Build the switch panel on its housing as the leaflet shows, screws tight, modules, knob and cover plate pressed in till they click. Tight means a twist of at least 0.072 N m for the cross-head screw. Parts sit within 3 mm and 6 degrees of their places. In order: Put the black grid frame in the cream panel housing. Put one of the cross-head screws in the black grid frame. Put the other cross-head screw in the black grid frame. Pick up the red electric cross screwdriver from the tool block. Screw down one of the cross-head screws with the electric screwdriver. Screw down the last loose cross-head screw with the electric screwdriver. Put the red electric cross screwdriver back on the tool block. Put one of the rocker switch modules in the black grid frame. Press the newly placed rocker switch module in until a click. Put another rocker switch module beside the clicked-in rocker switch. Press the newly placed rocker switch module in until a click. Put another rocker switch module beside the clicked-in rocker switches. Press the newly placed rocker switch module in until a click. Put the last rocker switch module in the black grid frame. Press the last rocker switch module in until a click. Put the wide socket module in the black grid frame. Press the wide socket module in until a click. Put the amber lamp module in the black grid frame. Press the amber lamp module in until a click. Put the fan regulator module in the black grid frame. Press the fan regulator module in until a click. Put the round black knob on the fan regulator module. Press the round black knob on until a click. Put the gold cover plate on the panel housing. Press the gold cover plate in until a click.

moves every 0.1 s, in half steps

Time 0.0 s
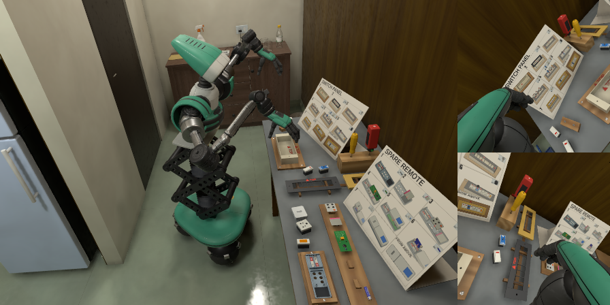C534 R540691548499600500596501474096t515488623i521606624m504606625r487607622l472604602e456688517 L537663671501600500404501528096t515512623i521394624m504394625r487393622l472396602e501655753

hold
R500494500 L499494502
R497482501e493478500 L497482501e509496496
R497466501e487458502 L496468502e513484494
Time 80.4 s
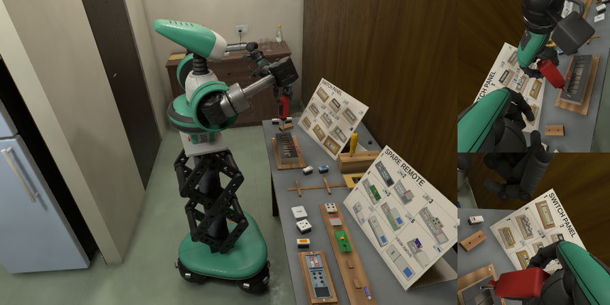C534 R551689630512597479583502555035t510517624i524565624m507569624r490543555l478542551e541616546 L535677666500600500423500564007t517469606i518437608m507457574r490460566l479461560e438636706

R499498497499492502500
R501494498499490502500
R500492500499490502500
R500488500500488500500
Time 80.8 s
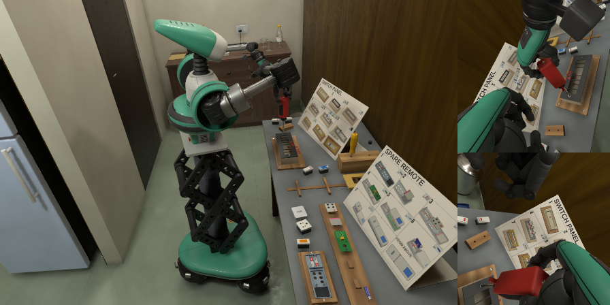C534 R551689629513597479577503564035t515517624i524567625m507569625r490543555l478542551e542615543 L536677666500600500423500564007t517469606i518437608m507457574r490460566l479461560e438636706

R499488502500490500500t516549479i496478492
R499486502500492500500
R499486502500492500500
R499484502501492498500
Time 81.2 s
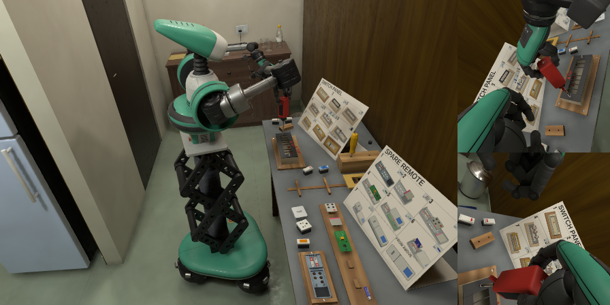C534 R551688629515597480571504571035t519518625i523568625m507568625r490543555l478542551e542615540 L536677666500600500423500564007t517469606i518437608m507457574r490460566l479461560e438636706

hold
hold
R497486501501496498500t501547480
R497486501501488498500
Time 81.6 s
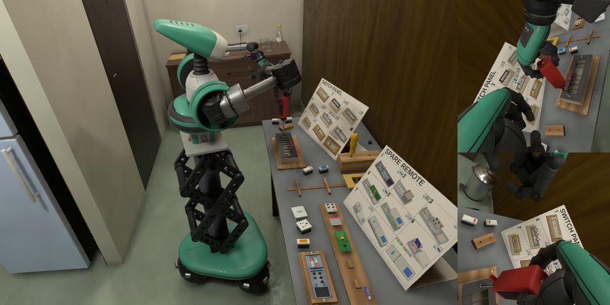C534 R551688629516597481567503574035t518518624i522569626m506568625r490543555l478542551e542615539 L536677666500600500423500564007t517469606i518437608m507457574r490460566l479461560e438636706

R497486501501484498500
R494494499499484502500
R497502498499490502500
hold
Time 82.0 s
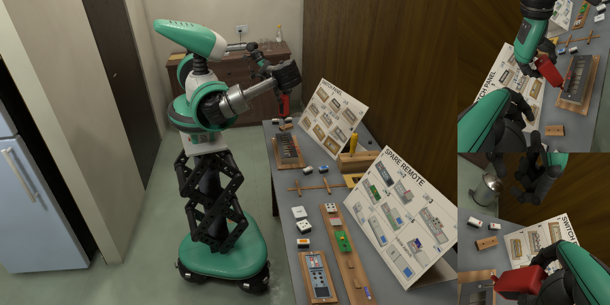C534 R551686630518597483560502580035t518518624i522569626m506568625r490543555l478542551e543615536 L536677665500600500423500564007t517469606i518437608m507457574r490460566l479461560e438636706

hold
hold
hold
R498498499500498500500
R498496499t502544483i499478492m499480491
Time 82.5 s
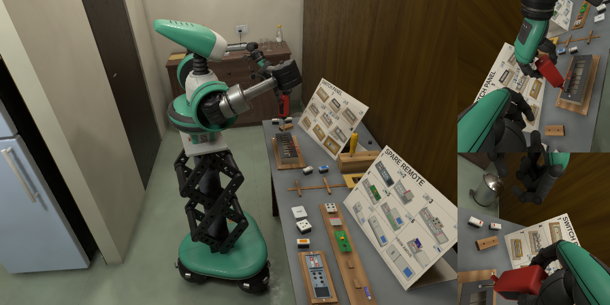C534 R551687630518597483559503580035t518518624i522569626m506568625r490543555l478542551e543615536 L536677666500600500423500564007t517469606i518437608m507457574r490460566l479461560e438636706

R498490499t502542485i499479493m499481492
R498482499t502540486i499480494m500482493
R500476500t502539487
R500478488500506500500t502538487i499481494m500483493
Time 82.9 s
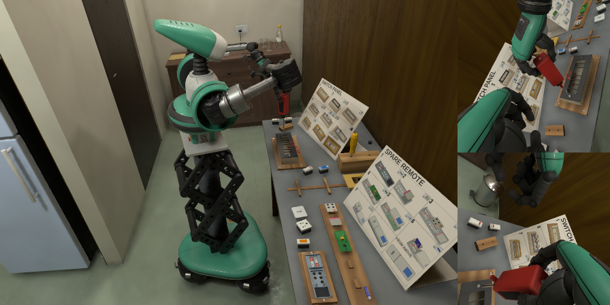C534 R551684630518597483560503580035t518518624i523569626m506569625r490543555l478542551e542614536 L536677666500600500423500564007t517469606i518437608m507457574r490460566l479461560e438636706

R498484468500516500500
R499490445500528500500t501537488
R500492427501536498500
R500494417501542498500t502536488
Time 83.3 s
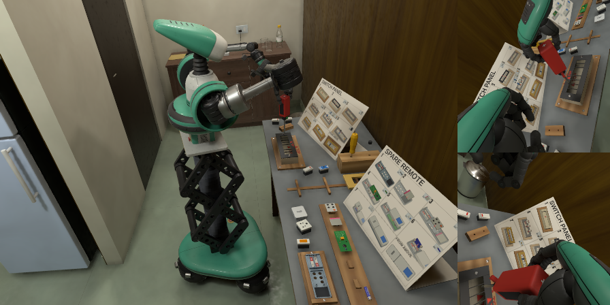C534 R551682618515597481575502566036t517518624i523569626m506569625r490543555l478542551e542612530 L536677666500600500423500564007t517469606i518437608m507457574r490460566l479461560e438636706

R500492413500544500500i498482494m500483493e491478457
R499492410500546500500
R501492411498546499500
R499494410497546501500
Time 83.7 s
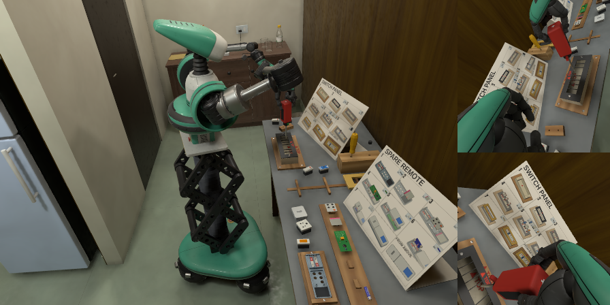C534 R551681600509597477592501540035t517518624i523569626m506569625r490543555l478542551e540608521 L536677666500600500423500564007t517469606i518437608m507457574r490460566l479461560e438636706

R501492411497546501500
R501492411500544500500
R501492416500542500500
R499502429498536499500
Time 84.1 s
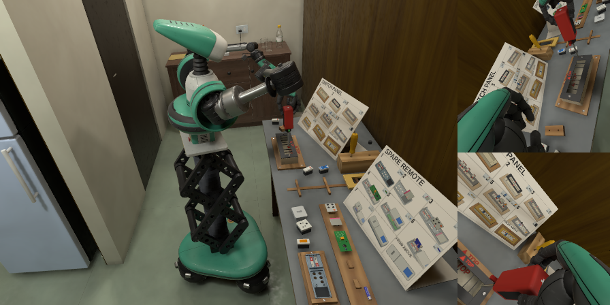C534 R551680582502597476599501510035t517518624i523569626m506569625r490543555l478542551e538608510 L536677666500600500423500564007t517469606i518437608m507457574r490460566l479461560e438636706

R500516451497526501500
R500520474497514501500
R501512491
hold
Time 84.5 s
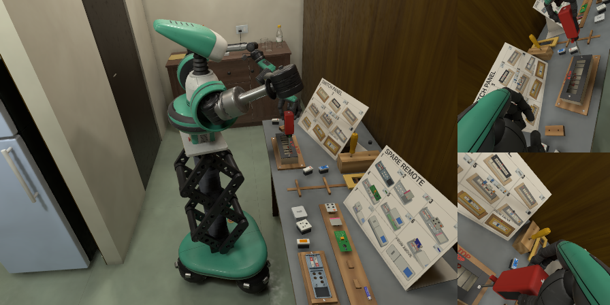C534 R551683577500597475600501502035t517518624i523569626m506569625r490543555l478542551e538609508 L536677666500600500423500564007t517469606i518437608m507457574r490460566l479461560e438636706

hold
hold
Rt503536489
R498498499
R498508499
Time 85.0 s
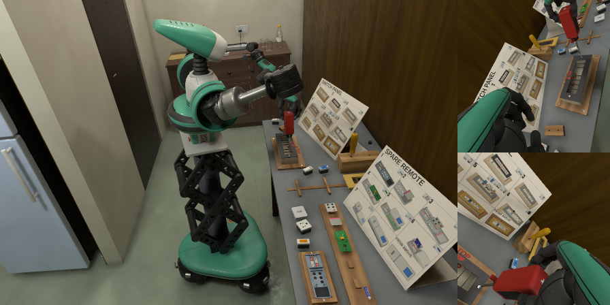C534 R551683577500597475600501502036t518518624i523569625m506568625r490543555l478542551e538609508 L536677666500600500423500564007t517469606i518437608m507457574r490460566l479461560e438636706

R497516498
R497514501
hold
hold
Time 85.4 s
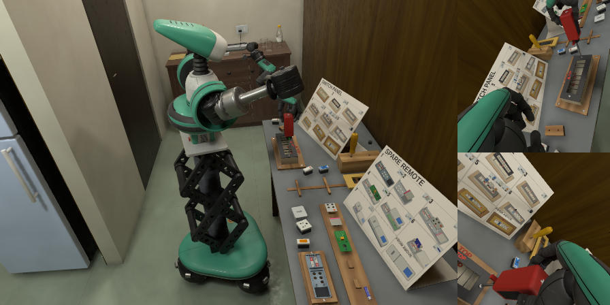C534 R550686577500597475600501502036t518518625i523569625m506568625r490543555l478542551e539610508 L536677666500600500423500564007t517469606i518437608m507457574r490460566l479461560e438636706

hold
R497498498
R497502498
R497504498
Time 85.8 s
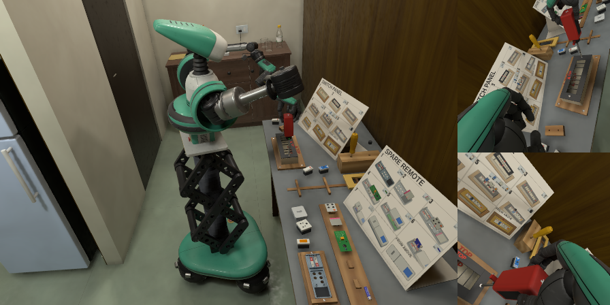C534 R550686577500597475600501502036t518518625i523569625m506568625r490543555l478542551e539610508 L536677666500600500423500564007t517469606i518437608m507457574r490460566l479461560e438636706

R498504499
R500504500
R500504500
hold
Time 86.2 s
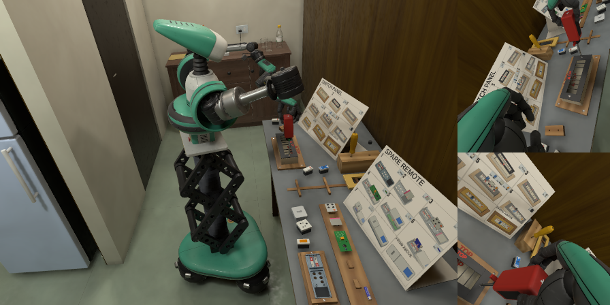C534 R550687577500597475600501502035t518518625i523569625m506568625r490543555l478542551e539611508 L536677666500600500423500564007t517469606i518437608m507457574r490460566l479461560e438636706

R498500499
hold
R500500500
hold
R500498500
R498494499
R498490499
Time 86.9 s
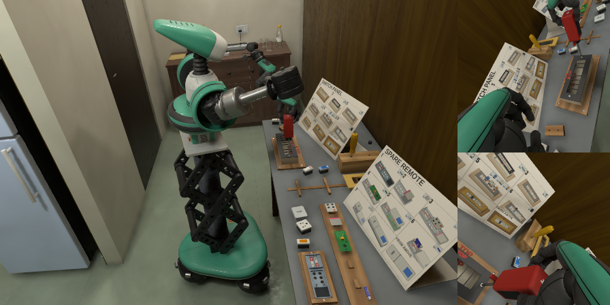C534 R550687576499597475600501502036t519518625i523569625m506568625r490543555l478542551e539611508 L536677666500600500423500564007t517469606i518437608m507457574r490460566l479461560e438636706

R498486499
R499490502
R498494503
hold
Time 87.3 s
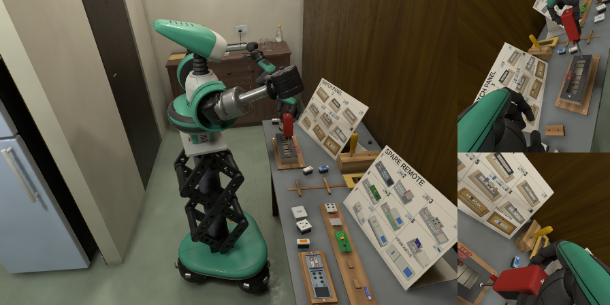C534 R550686577500597475600501502036t519518625i523569625m506568625r490543555l478542551e539610508 L536677666500600500423500564007t517469606i518437608m507457574r490460566l479461560e438636706

hold
hold
R501498503
R501500503
R501502503
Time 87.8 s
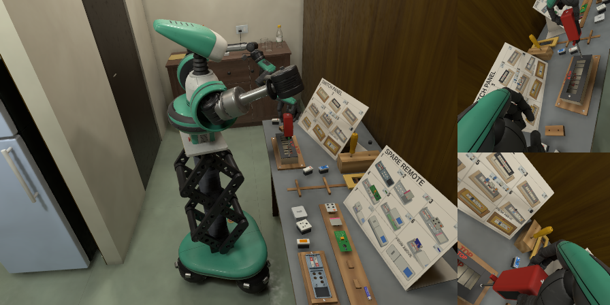C534 R550686577500597475600501502036t519518625i523569625m506568625r490543555l478542551e539610509 L536677666500600500423500564007t517469606i518437608m507457574r490460566l479461560e438636706

R500504500t503536488i498481494m499484493
R500506500
R500506500
hold
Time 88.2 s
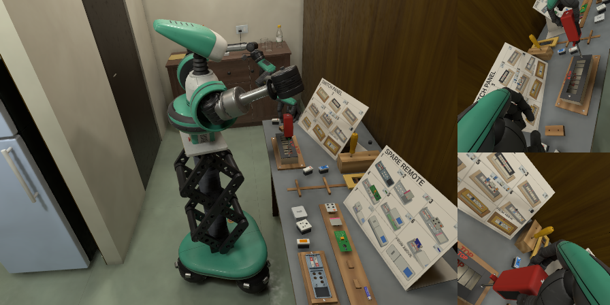C534 R550687577500597475600501502035t519518624i524569625m506568625r490543555l478542551e540611509 L536677666500600500423500564007t517469606i518437608m507457574r490460566l479461560e438636706

hold
hold
hold
hold
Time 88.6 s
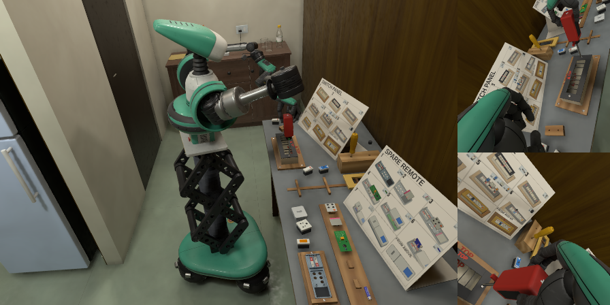C534 R550687578500597475600501502035t519518624i524569625m506568625r490543555l478542551e540611509 L536677666500600500423500564007t517469606i518437608m507457574r490460566l479461560e438636706

hold
hold
hold
hold
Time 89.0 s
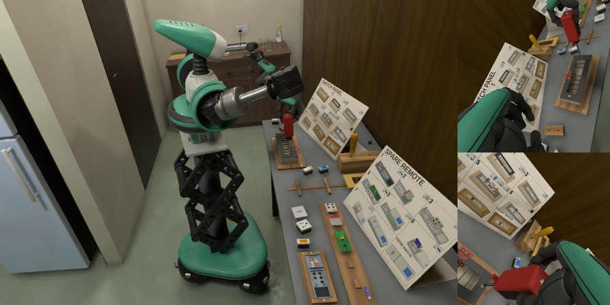C534 R550687577500597475600501502035t520518624i523569625m506568625r490543555l478542551e540611509 L536677666500600500423500564007t517469606i518437608m507457574r490460566l479461560e438636706

hold
hold
hold
hold
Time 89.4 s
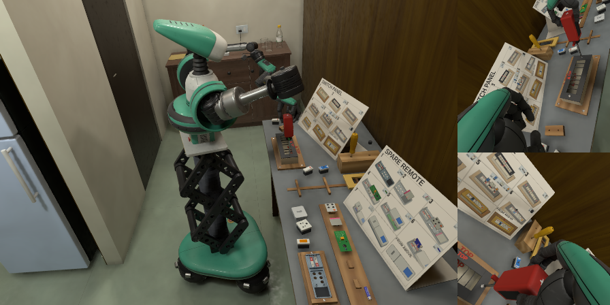C534 R550687577500597475600501502035t520518624i523569625m506568625r490543555l478542551e540611509 L536677666500600500423500564007t517469606i518437608m507457574r490460566l479461560e438636706

hold
hold
Rt501536488i497481494m500485494
hold
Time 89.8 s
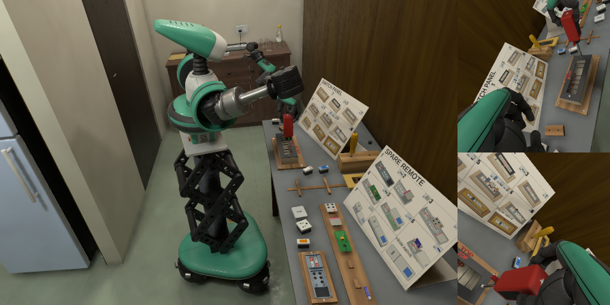C534 R550687577500597475600501502035t519518624i523569625m506568625r490543555l478542551e540611509 L536677666500600500423500564007t517469606i518437608m507457574r490460566l479461560e438636706

hold
hold
hold
hold
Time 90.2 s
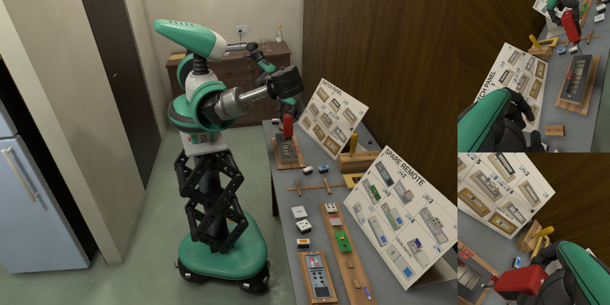C534 R550687577499597475600501502035t519518624i522569625m506568625r490543555l478542551e540611509 L536677666500600500423500564007t517469606i518437608m507457574r490460566l479461560e438636706

R500498500502502501500
R500494500
R502494501
R500492500501500498500
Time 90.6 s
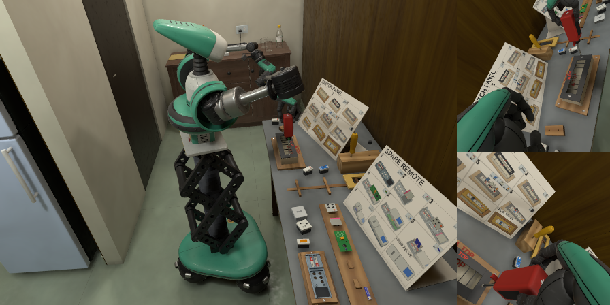C534 R550687578499597476600502501035t519518624i522569625m506568625r490543555l478542551e540611509 L536677666500600500423500564007t517469606i518437608m507457574r490460566l479461560e438636706

R500494496
R501496494
R501498494t500536488
hold
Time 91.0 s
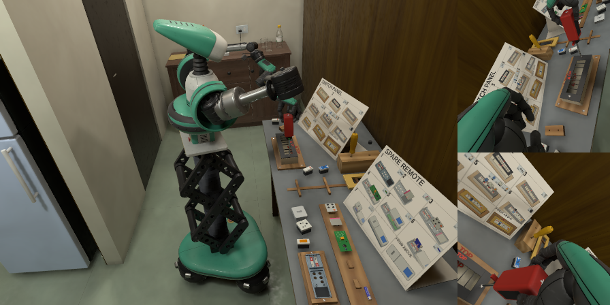C534 R550686577499597476600501501035t519518624i522569625m506568625r490543555l478542551e539611508 L536677666500600500423500564007t517469606i518437608m507457574r490460566l479461560e438636706

hold
hold
R496498502
R494496506
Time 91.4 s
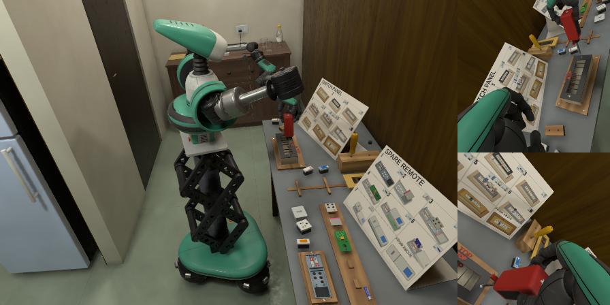C534 R550686577499597476600501501035t519518624i522569625m506568625r490543555l478542551e539611508 L536677666500600500423500564007t517469606i518437608m507457574r490460566l479461560e438636706

hold
hold
hold
R498500499
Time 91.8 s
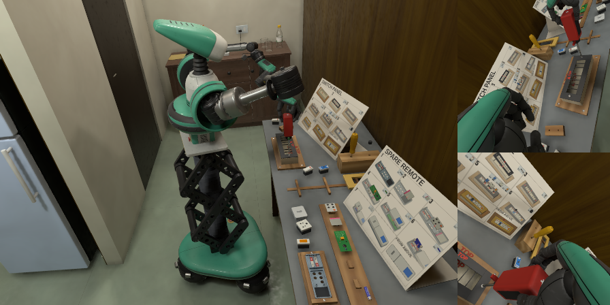C534 R550686577499597476600501501035t519518624i522569625m506568625r490543555l478542551e539611508 L536677666500600500423500564007t517469606i518437608m507457574r490460566l479461560e438636706

R499502497
R499504497
R498504499
R498504499
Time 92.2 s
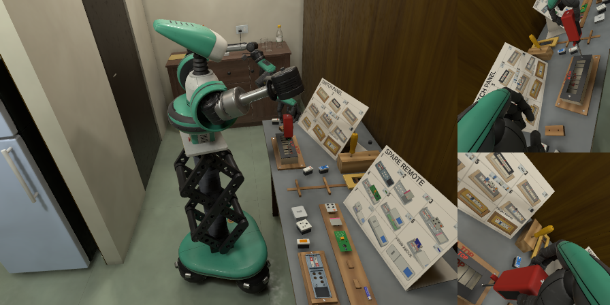C534 R550687577499597476600501501035t519518624i522569625m506568625r490543555l478542551e539611508 L536677666500600500423500564007t517469606i518437608m507457574r490460566l479461560e438636706

R500504500
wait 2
R498502499
hold
Rt499536488i499482494
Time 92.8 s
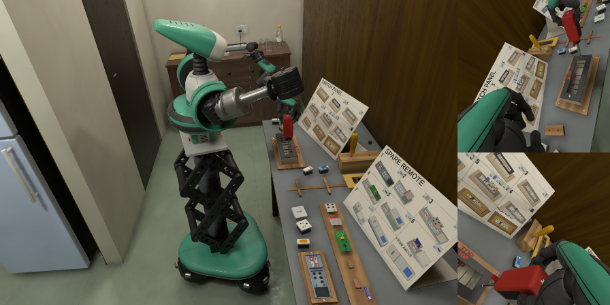C534 R550687577499597476600501501035t519518624i522569625m506568625r490543555l478542551e540611508 L536677666500600500423500564007t517469606i518437608m507457574r490460566l479461560e438636706

R500500500
R500496500500500500500
R500492500
R499488502
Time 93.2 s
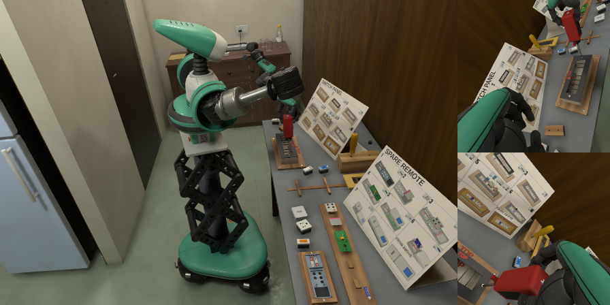C534 R550687577500597476600501501035t517518624i522569625m507568625r490543555l478542551e540611508 L536677666500600500423500564007t517469606i518437608m507457574r490460566l479461560e438636706

hold
R498494503
Rt502536488
hold
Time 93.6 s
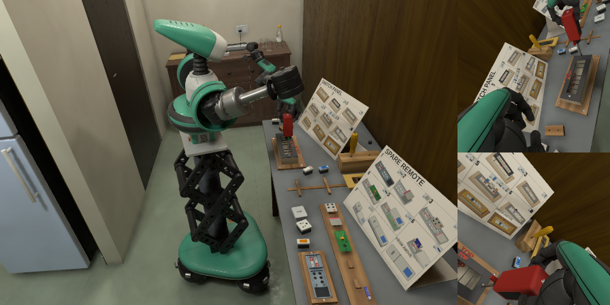C534 R549686577499597476600501501036t517518624i522569625m507569625r490543555l478542551e539611509 L536677666500600500423500564007t517469606i518437608m507457574r490460566l479461560e438636706

hold
R502496497
R503496495
hold
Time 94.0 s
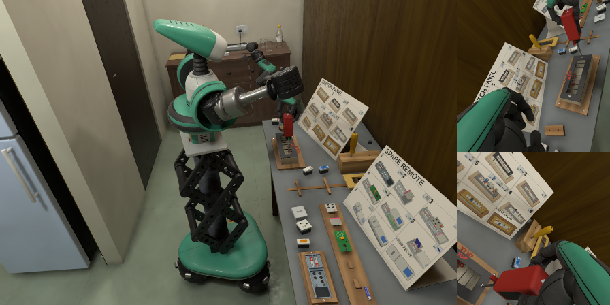C534 R550686577499597476600501501036t517518624i522569625m507569625r490543555l478542551e539611508 L536677666500600500423500564007t517469606i518437608m507457574r490460566l479461560e438636706

R501498498
hold
Rt503536488
hold
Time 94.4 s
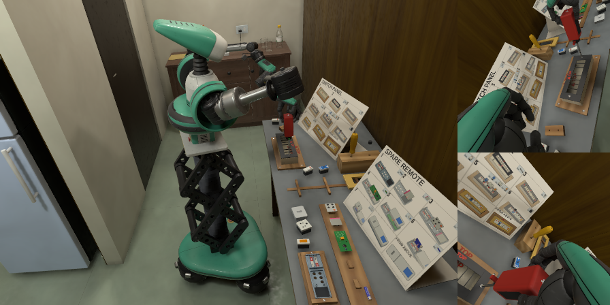C534 R550686577499597476600501501035t518518624i522569625m507569625r490543555l478542551e539611508 L536677666500600500423500564007t517469606i518437608m507457574r490460566l479461560e438636706

Re497492505
R500500500
R500502500
R498504499
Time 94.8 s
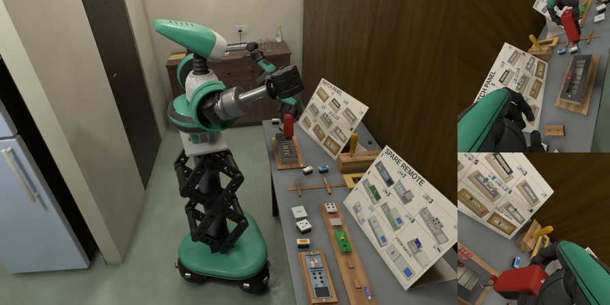C534 R550687577499597476600501501035t518518624i522569625m507568625r490543555l478542551e539610508 L536677666500600500423500564007t517469606i518437608m507457574r490460566l479461560e438636706

R500504500
R500504500
hold
R498504499
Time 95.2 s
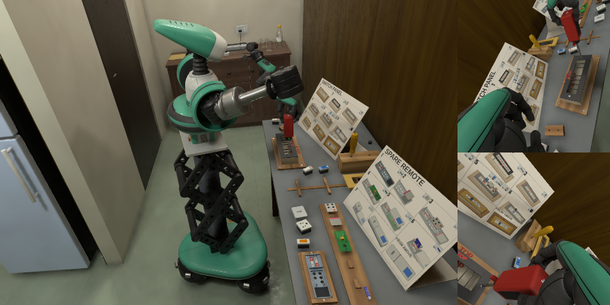C534 R550687577500597476600501501035t518518624i522569625m507568625r490543555l478542551e539610508 L535677666500600500423500564007t517469606i518437608m507457574r490460566l479461560e438636706

hold
hold
hold
hold
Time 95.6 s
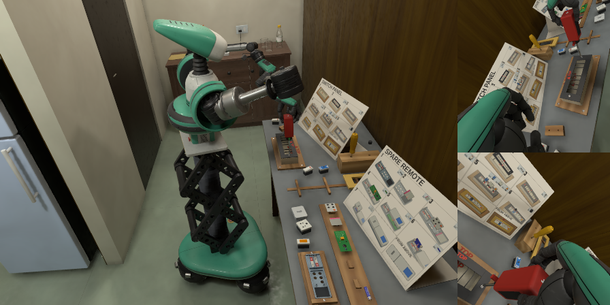C534 R550687577500597476600501501035t518518624i522569625m507568625r490543555l478542551e539610508 L536677666500600500423500564007t517469606i518437608m507457574r490460566l479461560e438636706

hold
hold
hold
hold
